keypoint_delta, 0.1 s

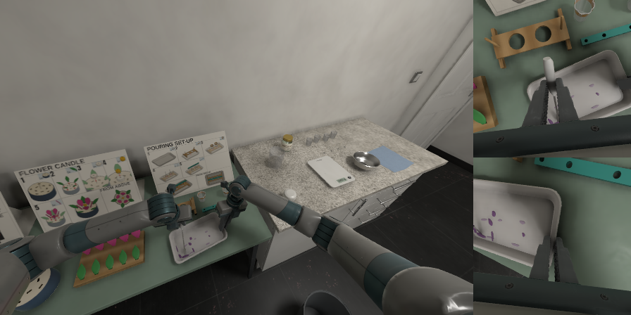R -63 763 379, -30 94 -16, 83 34 45, 9. L -235 685 358, -7 95 31, 97 0 22, 15. Base. Head -6 41. Camera 1634, 0 66 75, 100 0 0

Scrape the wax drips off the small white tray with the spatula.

R500500500507503504493497497 L501496495485499498514499504 B500500500
